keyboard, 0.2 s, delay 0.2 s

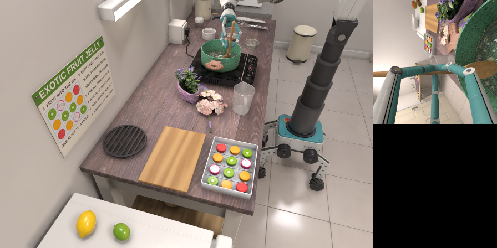R 196 599 1166, -8 41 -91, 53 79 31, 5, tips 0 -6 198, 5 2 199, -14 9 200. Base. Camera 808, 0 69 72, 100 0 0

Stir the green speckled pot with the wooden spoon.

> a9 w36 x5
